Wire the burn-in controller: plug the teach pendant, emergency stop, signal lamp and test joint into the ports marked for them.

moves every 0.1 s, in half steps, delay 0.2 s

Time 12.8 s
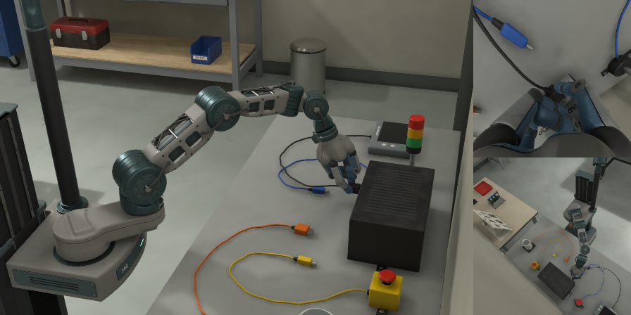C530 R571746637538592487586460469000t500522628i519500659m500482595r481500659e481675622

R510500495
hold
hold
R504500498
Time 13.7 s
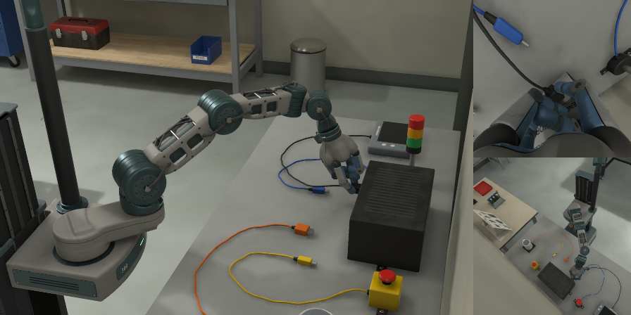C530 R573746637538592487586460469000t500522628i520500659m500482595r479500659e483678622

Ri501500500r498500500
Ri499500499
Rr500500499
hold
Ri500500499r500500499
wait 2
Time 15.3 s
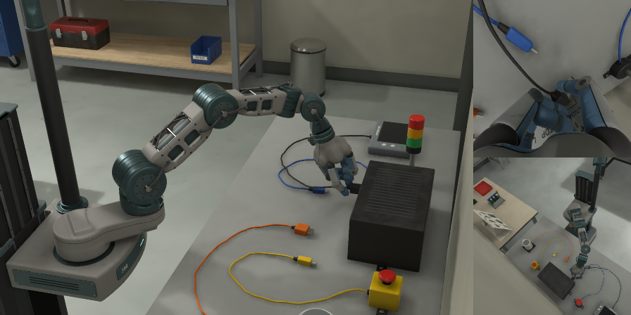C530 R569748638539591487586459470000t500522628i524500658m500482595r474500657e480673622

Ri494500501r506500501
hold
Ri494500501r506500501
Ri493500500r506500500
Ri493500500r507500500
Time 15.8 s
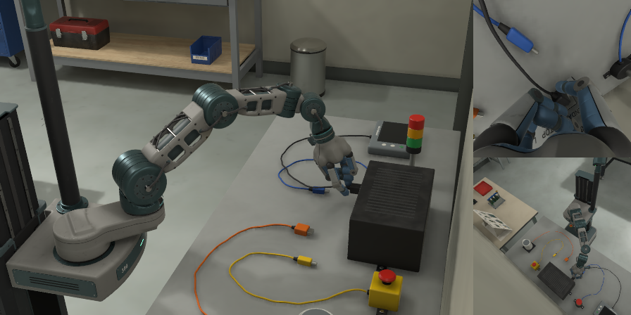C530 R569748638538591487586459470000t500522628i521500658m500482595r478500658e480673622

Ri492500499r507500500
Rr507500499
Ri493500498r506500499
Ri492500496r506500498
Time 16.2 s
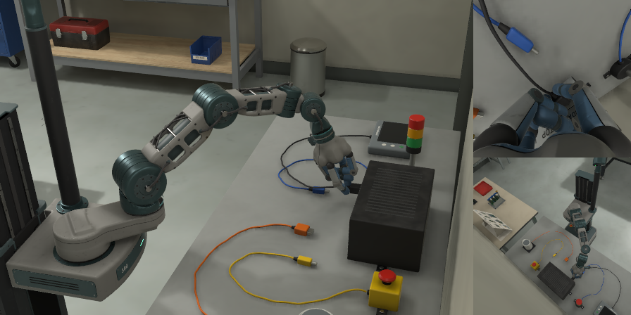C530 R569748638538591487586459470000t500522628i513500659m500482595r485500659e480673622

Ri490500495r510500497
Ri488500494r511500496
Ri487500493r512500495
Rr514500493
R504498500
R508498498
R514498495
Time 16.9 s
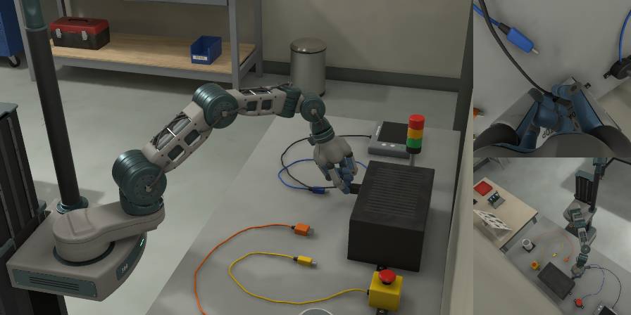C530 R569748638538591487586459470000t500522628i511500659m500482595r488500659e480673622

R518498493
R521498491i498500499r503500498
R523498489i496500498r504500497
R525498484i494500497
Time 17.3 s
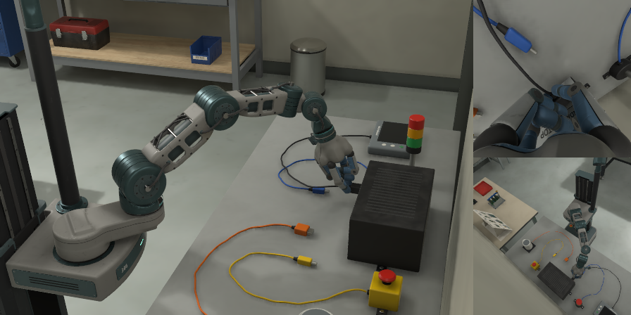C530 R570748639538592487587460470000t500522628i511500659m500482595r488500659e481675622

R527498484i493500496r507500496
R521498487i492500495r511500494
Ri492500495r514500493
R515498489
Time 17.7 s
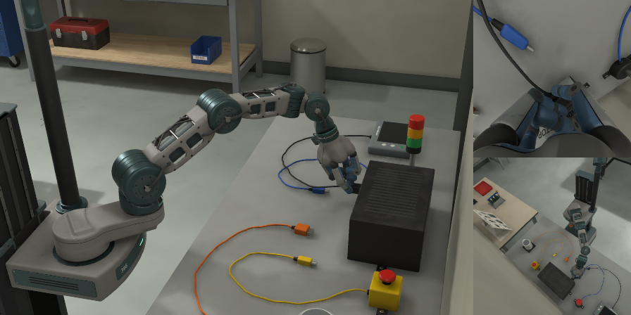C530 R571748638537592487587461470000t500522628i511500658m500482595r487500659e482678623

R508498494
R500498496
R496498498
R494498502i497500500r503500500
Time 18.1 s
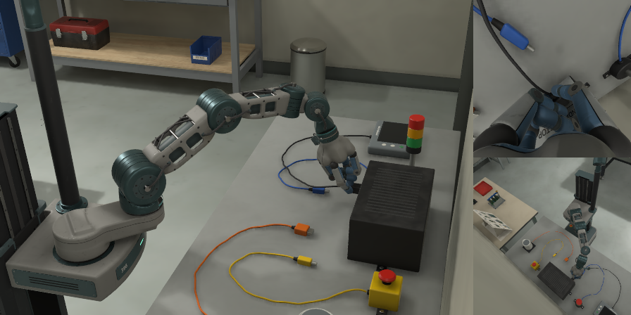C530 R571748638537592487587460470000t500522628i511500658m500482595r487500658e482677622

Ri494500499r504500499
R496498502i492500499r506500499
Ri490500497r508500497
R498500502i487500494r510500495
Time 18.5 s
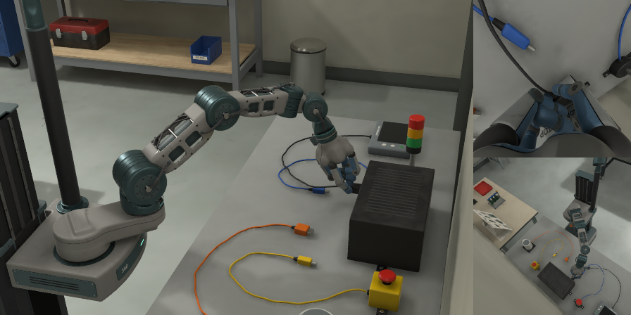C530 R571748637538591487586459470000t500522628i513500659m500482595r488500659e481674622

Ri489500494r511500494
Ri505500500r493500500
Ri507500500
hold
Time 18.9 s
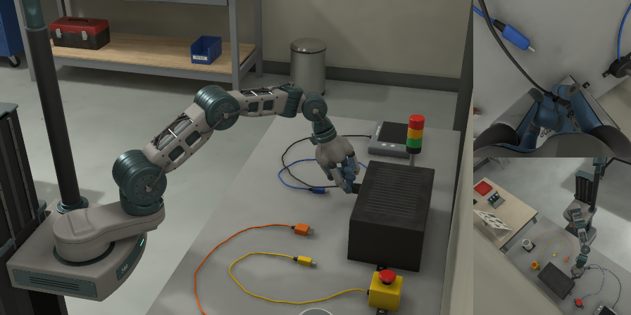C530 R570747638539591487586459470000t500522628i511500660m500482595r488500659e481674622

Ri507500500r493500500
R502500496i507500500r493500500
Ri507500500r494500500
Ri505500499r497500499
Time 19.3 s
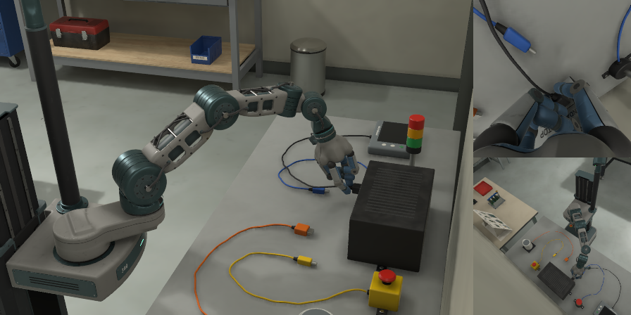C530 R570748639538591487586459470000t500522628i518500660m500482595r481500659e480674622

Ri502500499
Ri500500498r500500498
hold
Ri500500499
